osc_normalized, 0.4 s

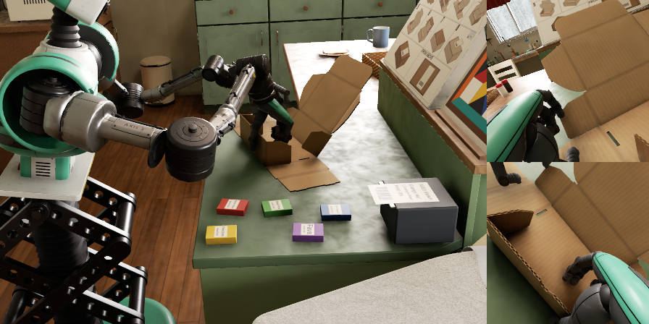R 519 -10 25, -29 -12 -95, 86 40 -31, 54, tips 16 8 124, 23 76 124, 6 78 124, -10 41 65, -21 40 58. L 580 204 33, 35 -31 -88, -94 -10 -33, 30, tips 16 -16 107, 16 -78 108, 6 -43 74, -10 -40 66, -21 -39 60. Base. Camera 336 -1266 567, 9 90 -42, 99 -12 -5

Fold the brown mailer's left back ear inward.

[0.000, 0.000, 0.000, 0.000, 0.000, 0.000, -0.15, 0.000, 0.000, 0.000, 0.000, 0.000, 0.000, 0.000, 0.000, 0.000, 0.000, 0.000, 0.000, 0.000, 0.000, 0.000, 0.164, 0.113, -0.092, -0.333, -0.155, 0.058, 0.36, 0.000, 0.000, 0.000, 0.000, 0.000, 0.000, 0.000, 0.000, 0.000, 0.000, 0.000, 0.000, 0.000, 0.000, 0.000, 0.000, 0.000, 0.000]
